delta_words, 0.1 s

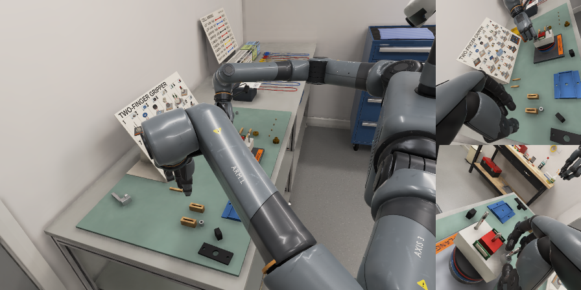R -8 550 865, 0 100 -5, -9 -5 -99, 11, tips 17 27 108, 26 65 109, 6 44 74, -13 40 66. L -108 408 458, 0 100 0, 27 0 -96, 12, tips 17 -32 123, 25 -62 125, 6 -61 124, -13 -40 66. Base. Camera 660, -5 55 83, 100 9 0

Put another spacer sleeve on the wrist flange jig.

R up 24 open 1t500500500i500500500m500500500r500500500 L right 0 close 1t500500500i500501500m500501500r500500500 B500500500
